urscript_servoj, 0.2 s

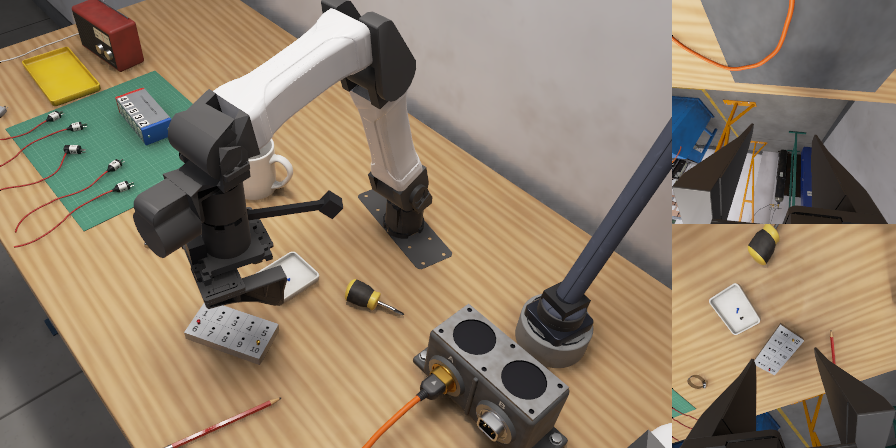R joints 16 17 82 81 90 20, 350 -198 133, -1 0 -100, 7 100 0, 75. L joints 1 -2 97 56 90 1, 400 297 172, 49 0 -87, -1 100 0, 75. Camera 547 346 815, -34 -61 -71, -88 48 0
servoj([0.2862, 0.3025, 1.4302, 1.4173, 1.5668, 0.3553]) # right
rq_move(0) # right
servoj([0.0102, -0.0397, 1.7000, 0.9692, 1.5794, 0.0184]) # left
rq_move(0) # left

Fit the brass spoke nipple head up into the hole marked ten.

servoj([0.2839, 0.3001, 1.4269, 1.4253, 1.5644, 0.3523]) # right
